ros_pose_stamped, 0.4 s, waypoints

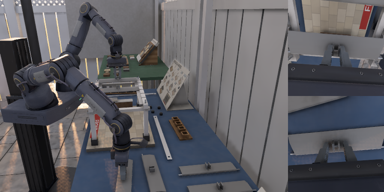R 588 -428 807, -1 0 -100, 20 -98 0, 34. L 396 163 1039, 0 0 -100, -96 -29 0, 17. Base. Camera 827 -1153 1428, -19 92 -35, 98 19 -2
right_pose: {position: {x: 0.5876, y: -0.4277, z: 0.8075}, orientation: {x: 0.995, y: 0.102, z: -0.004, w: 0.000}}
right_gripper: {position: 0.0338}
left_pose: {position: {x: 0.3965, y: 0.1633, z: 1.0390}, orientation: {x: -0.804, y: 0.594, z: 0.002, w: 0.002}}
left_gripper: {position: 0.0168}
base: {forward: 0.0000, left: 0.0000, turn_left: 0.000}

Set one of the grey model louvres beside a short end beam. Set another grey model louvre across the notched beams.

right_pose: {position: {x: 0.5882, y: -0.4285, z: 0.8045}, orientation: {x: 0.994, y: 0.106, z: 0.002, w: -0.002}}
right_gripper: {position: 0.0000}
left_pose: {position: {x: 0.3958, y: 0.1629, z: 1.0393}, orientation: {x: -0.807, y: 0.591, z: 0.004, w: 0.002}}
left_gripper: {position: 0.0000}
base: {forward: -0.0001, left: 0.0002, turn_left: 0.000}
